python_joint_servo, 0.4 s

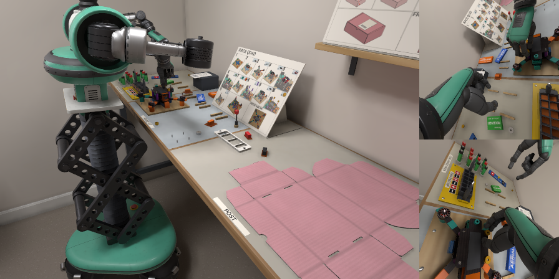R joints 84 17 -95 115 56 -57 38, 322 148 93, 0 -1 -100, 38 92 -1, 22, tips 15 28 124, 24 65 125, 6 65 125, -10 40 66, -22 40 59. L joints 99 101 -92 118 113 -63 -38, 382 354 185, 0 0 -100, -63 77 0, 21, tips 15 -22 125, 15 -72 125, 6 -43 74, -10 -40 66, -22 -39 60. Torso joints 294. Base. Camera -97 -1147 494, 41 78 -47, 89 -46 -1
right.servo_j([1.473, 0.297, -1.657, 2.006, 0.979, -0.995, 0.666])
right.gripper.move(0.022)
right.move_thumb(0.015, 0.028, 0.124)
right.move_index(0.024, 0.065, 0.125)
right.move_middle(0.006, 0.065, 0.125)
right.move_ring(-0.010, 0.040, 0.066)
right.move_little(-0.022, 0.040, 0.059)
left.servo_j([1.730, 1.762, -1.601, 2.061, 1.969, -1.092, -0.671])
left.gripper.move(0.021)
left.move_thumb(0.015, -0.022, 0.125)
left.move_index(0.015, -0.072, 0.125)
left.move_middle(0.006, -0.043, 0.074)
left.move_ring(-0.010, -0.040, 0.066)
left.move_little(-0.022, -0.039, 0.060)
torso.move(0.294)
base.move(0.000, 0.000, 0.000)

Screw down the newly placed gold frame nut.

right.servo_j([1.485, 0.266, -1.627, 1.757, 1.685, -0.914, -0.496])
right.move_thumb(0.014, 0.029, 0.124)
right.move_little(-0.021, 0.039, 0.060)
left.servo_j([1.731, 1.763, -1.599, 2.061, 1.969, -1.094, -0.670])
left.move_thumb(0.015, -0.021, 0.125)
left.move_middle(0.006, -0.044, 0.074)
left.move_little(-0.021, -0.039, 0.060)
